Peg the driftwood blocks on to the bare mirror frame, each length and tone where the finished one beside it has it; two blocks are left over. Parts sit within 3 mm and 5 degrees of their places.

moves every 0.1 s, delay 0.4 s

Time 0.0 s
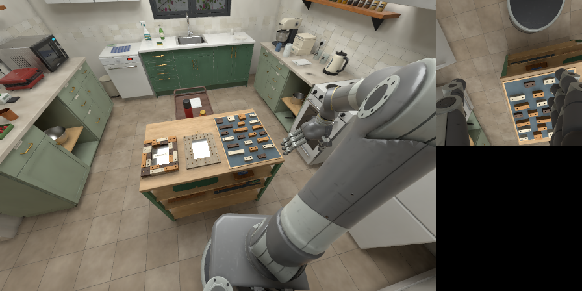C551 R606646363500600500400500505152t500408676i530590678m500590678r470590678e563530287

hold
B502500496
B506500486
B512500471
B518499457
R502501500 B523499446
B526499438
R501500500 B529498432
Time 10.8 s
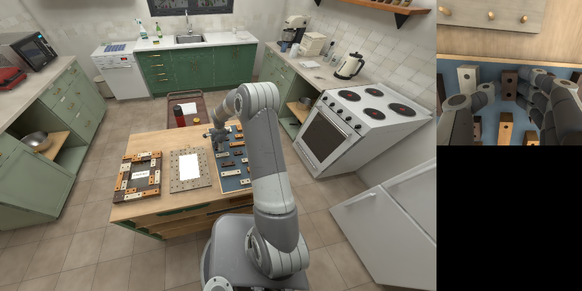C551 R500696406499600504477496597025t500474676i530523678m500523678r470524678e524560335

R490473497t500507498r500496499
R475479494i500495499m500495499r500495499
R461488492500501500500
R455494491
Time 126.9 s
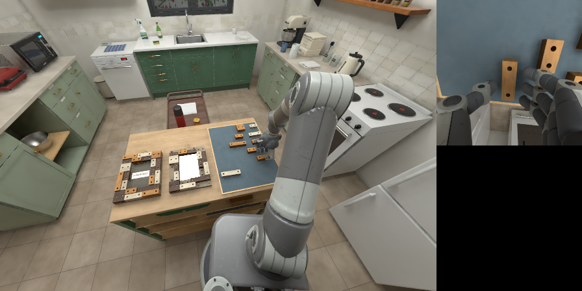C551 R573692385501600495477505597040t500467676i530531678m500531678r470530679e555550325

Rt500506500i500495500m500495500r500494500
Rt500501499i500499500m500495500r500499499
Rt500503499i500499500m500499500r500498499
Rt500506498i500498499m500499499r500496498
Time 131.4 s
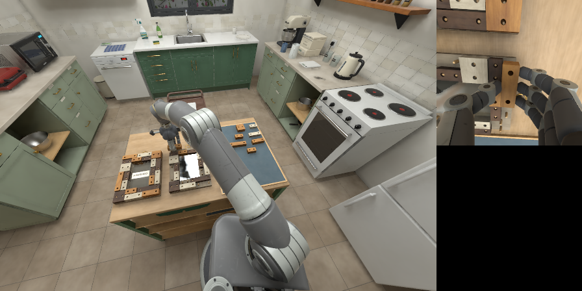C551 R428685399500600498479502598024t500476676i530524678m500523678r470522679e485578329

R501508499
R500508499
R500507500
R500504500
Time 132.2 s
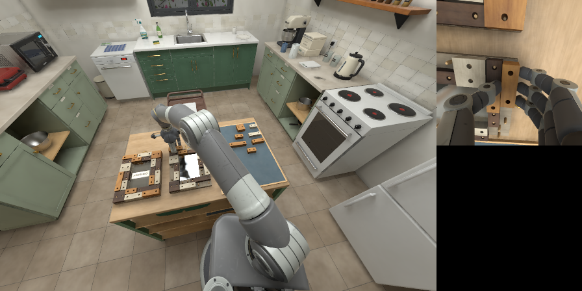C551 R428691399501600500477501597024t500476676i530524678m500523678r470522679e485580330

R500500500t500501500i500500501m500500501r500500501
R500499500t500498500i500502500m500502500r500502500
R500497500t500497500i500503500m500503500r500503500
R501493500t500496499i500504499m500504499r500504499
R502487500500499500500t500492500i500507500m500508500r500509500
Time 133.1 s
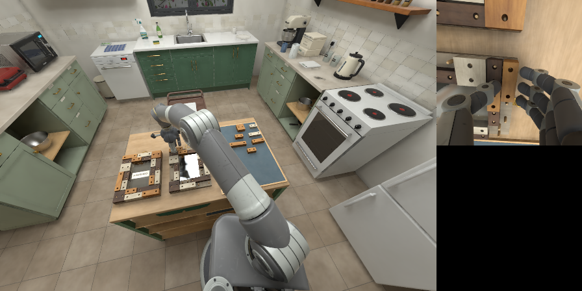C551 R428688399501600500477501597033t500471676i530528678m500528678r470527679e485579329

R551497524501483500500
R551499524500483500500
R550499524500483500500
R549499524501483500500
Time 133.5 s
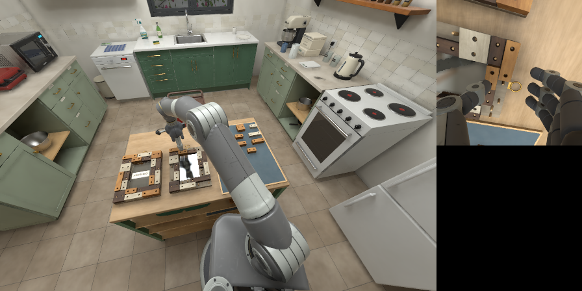C551 R441682405501600502456499590074t500451676i530549678m500548678r470548678e494572331

R550500524501483500500
R550500524501483500500
R550500524501483500500
R550500524501483500500
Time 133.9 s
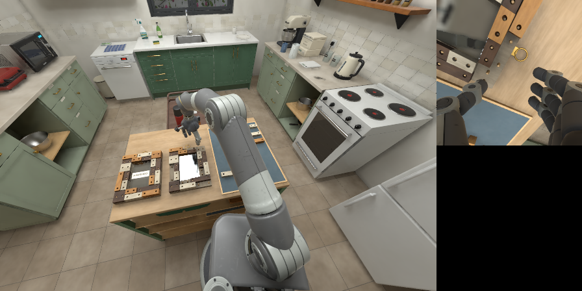C551 R463681416500600503434498575079t500448676i530550678m500550678r470550678e507569336

R550500524501482501500
R550500524501482501500
R550501523500483500500
R550500524501483500500
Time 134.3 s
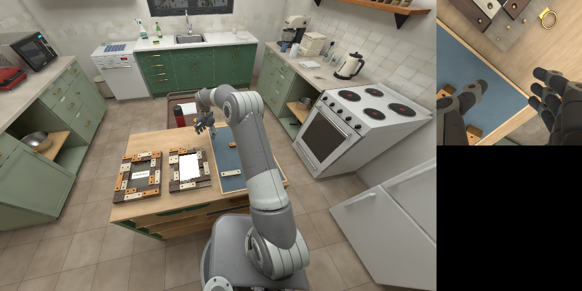C551 R485681426499600504417497555079t500448676i530550678m500550678r470550678e520570341

R550501524501483501500
R550501524501483501500
R550502524500483501500
R548502524500483501500
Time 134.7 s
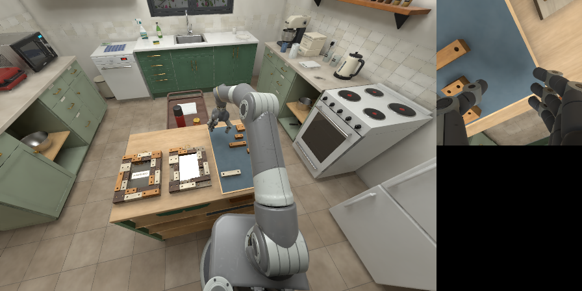C551 R508681437497600504405496531079t500448676i530550678m500550678r470550678e534574345

R544504521501483500500
R537506518501483500500
R526509513501484501500
R516511508500487501500
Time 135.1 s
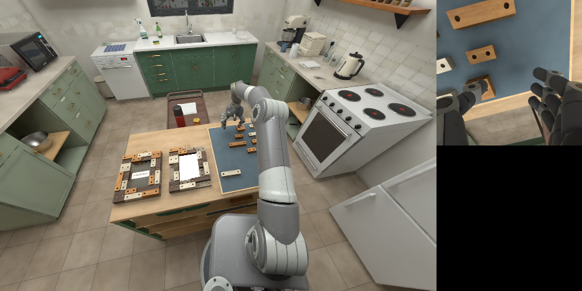C551 R529682447494600503400494505079t500448676i530550678m500550678r470550678e545586351

R508507504500492500500
R502502501
hold
hold
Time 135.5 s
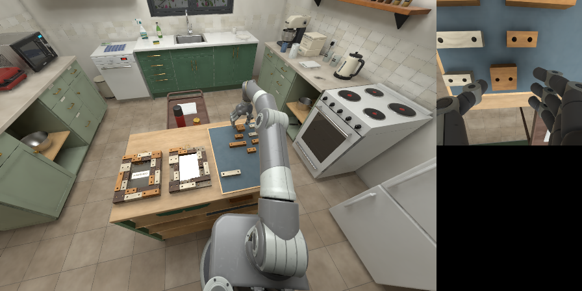C551 R542686453492600502402492481079t500448676i530550678m500550678r470550678e549599354

hold
hold
R499500501
hold
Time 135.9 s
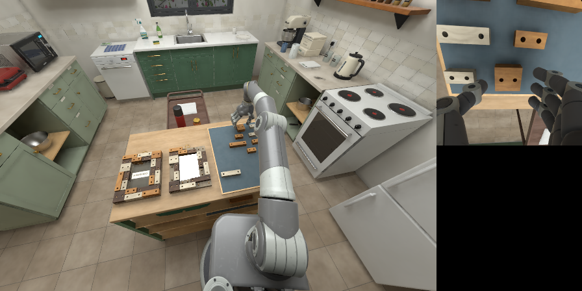C551 R542686453492600502403492479079t500448676i530550678m500550678r470550678e549600355

hold
hold
R500510500t500504500i500496500m500496500r500496500
R500520500500499499500t500505500i500495500m500495500r500495500
R499522500
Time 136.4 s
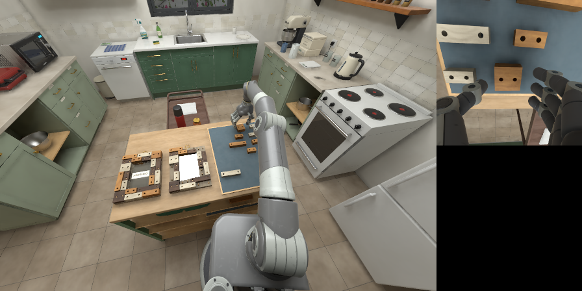C551 R542686454492600502403492479079t500448676i530550678m500550678r470550678e549601355

R499515500t500505500i500495500m500495500r500495500
R500507499t500505500i500495500m500495500r500495500
R501502500t500505500i500495500m500495500r500495500
Rt500505500i500495500m500495500r500495500
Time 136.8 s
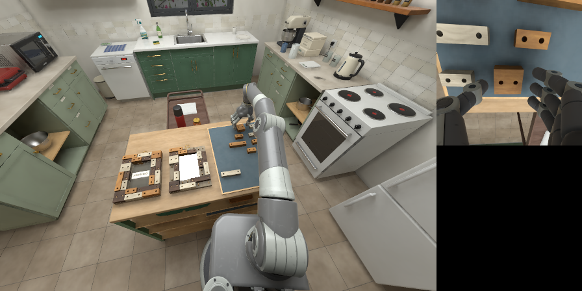C551 R542692453493600502403493478073t500451676i530547678m500547678r470547678e548604355

Rt500505500i500495500m500495500r500495500
Rt500505500i500495500m500495500r500495500
Rt500505500i500494500m500495500r500495500
Rt500501500i500494500m500495500r500500501
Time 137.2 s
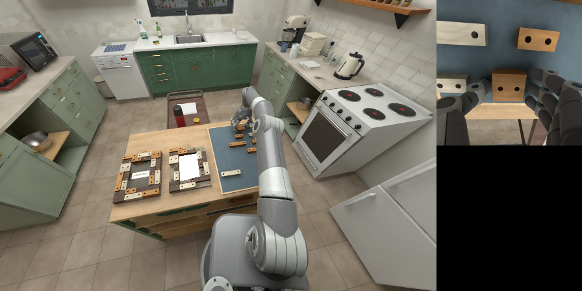C551 R542695454493600502403493478063t500456676i530542678m500542678r470542678e549605356

Rt500503499i500499499m500499499r500499500
R500499500t500507498i500499499m500498499r500498499
R500494500t500510498i500498499m500497499r500496499
R500486499i500496499
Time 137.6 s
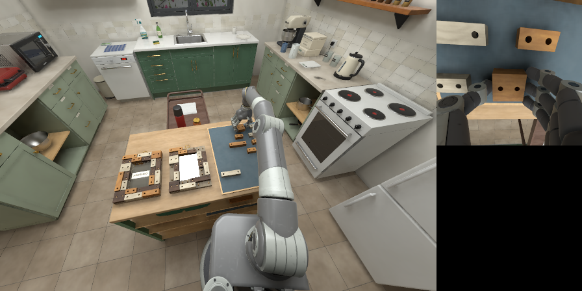C551 R542695454493600502403493478055t500458676i530537679m500537678r470537678e549605356

R498476498i500495499
R495471496
R486476488m500496499
R477485479
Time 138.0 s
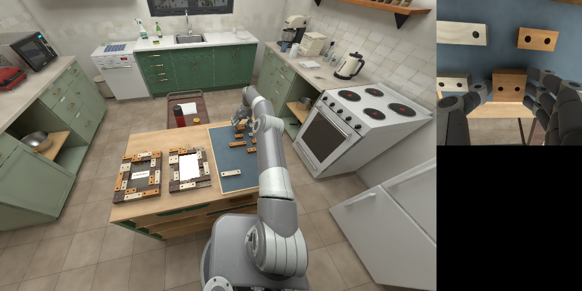C551 R542692453493600502403493478054t500460676i530538678m500538678r470537678e549603355

R470491473
R465495471500501501500
R462497470
R461498471499500500500
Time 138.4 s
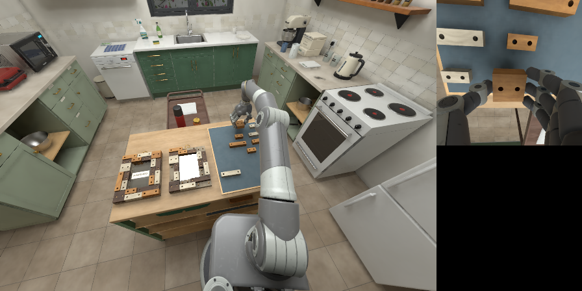C551 R536682448493600502403493478054t500460676i530537678m500538678r470538678e548589351

R459499472
R458500473
R458499474
R458499475
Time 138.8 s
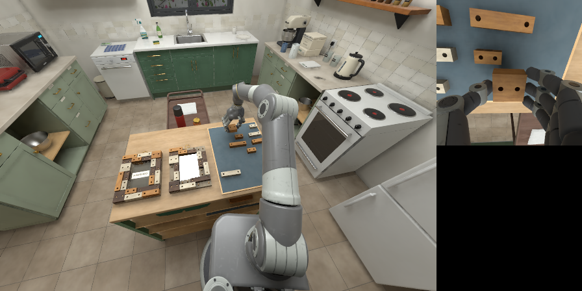C551 R520681436492600503403493479054t500460676i530537678m500538678r470538678e545574345

R458500475
R459501474500501500500
R459500474
R459501474
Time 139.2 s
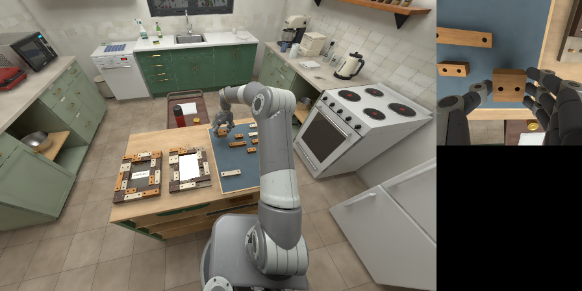C551 R501681424492600502403493479054t500460676i530537678m500538678r470538678e537566341

R460502475
R464504475499500501500
R471506480
R481509486
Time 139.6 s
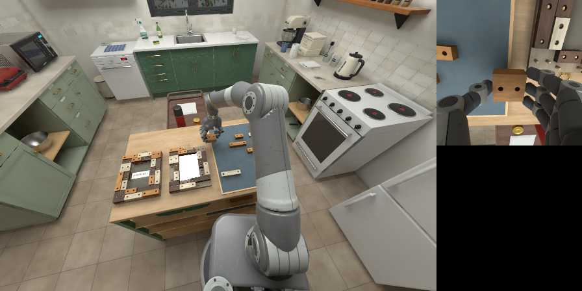C551 R483681413493600503402493480054t500460676i530537678m500538678r470538678e529562337

R489509492
hold
hold
hold
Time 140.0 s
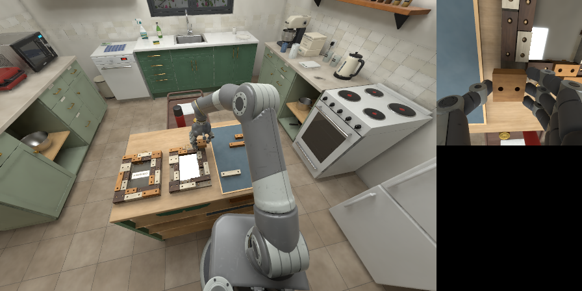C551 R470684404492600502402493480054t500460676i530537678m500538678r470538678e523561335

hold
R500503500501500500500
R501505500
R501506499501500499500
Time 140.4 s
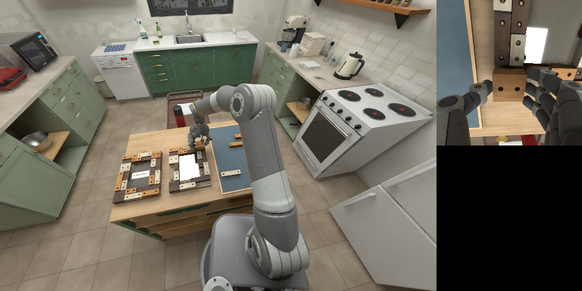C551 R469685403492600502402492480054t500460676i530537678m500538678r470538678e522561335

R500506499
R499507499
R500507499
R500507499
